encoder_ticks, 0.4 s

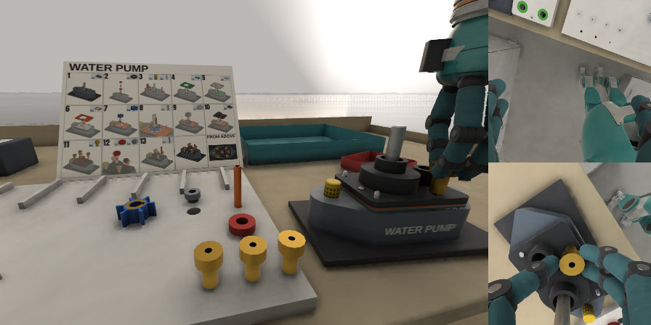R joints 51 116 -41 136 107 -74 -89, 282 -372 111, -1 0 -100, -64 77 0, 21, tips 0 -19 145, 12 18 146, -12 20 147. L joints 138 85 -83 101 -51 114 -37, 344 275 398, 0 0 -100, 0 -100 0, 126, tips 0 75 145, 12 -74 147, -12 -74 147. Torso joints 473. Base. Head -29 18. Camera 190 -45 188, 83 -45 -31, -48 -88 0
2623,3364,1581,3591,3266,1203,1038,21,0,-19,145,12,18,146,-12,20,147,3617,3010,1109,3193,1469,3349,1629,126,0,75,145,12,-74,147,-12,-74,147,473,0,0,2048,1723,2256

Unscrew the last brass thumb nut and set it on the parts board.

2657,3368,1547,3594,3270,1202,1654,22,0,-20,145,12,19,146,-12,20,147,3619,3010,1109,3192,1469,3350,1629,126,0,75,145,12,-74,147,-12,-74,147,473,0,0,2048,1725,2255
